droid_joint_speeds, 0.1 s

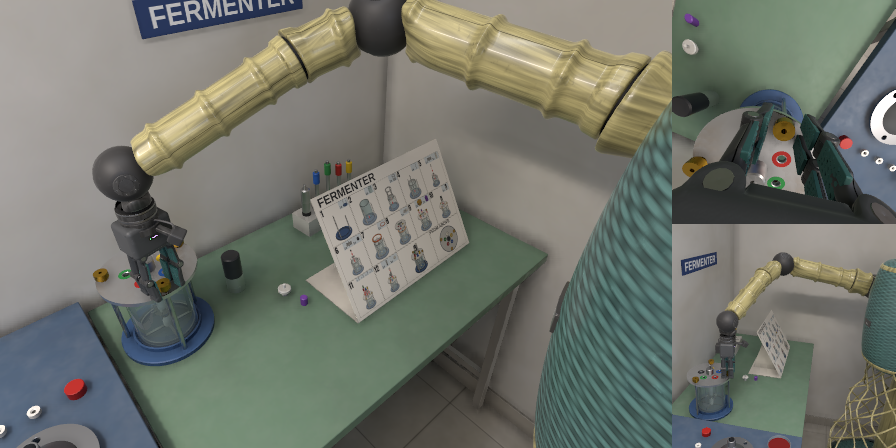R joints 101 10 60 77 -71 -66 -117, 830 90 208, -1 0 -100, 5 100 0, 38. Torso joints 749. Base. Camera 208 408 784, 46 -66 -59, -83 -56 -2

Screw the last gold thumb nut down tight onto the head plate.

[0.00, 0.01, 0.00, 0.01, 0.01, 0.00, -0.03, 0.66, 0.000, 0.000, 0.000, 0.00]
